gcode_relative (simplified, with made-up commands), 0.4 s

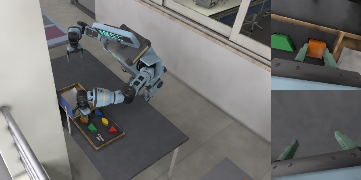R 410 -330 922, 0 1 -100, -100 0 0, 110. L 669 264 838, -1 1 -100, 0 -100 -1, 45. Base. Camera 1217 1393 2153, -51 -57 -64, -78 62 6

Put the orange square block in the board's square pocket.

T1 G91 G1 X0.0 Y0.0 Z0.0 A0.0 B0.0 C0.0 S110.0
T2 G91 G1 X0.4 Y0.1 Z-0.5 A0.5 B0.1 C0.0 S62.0
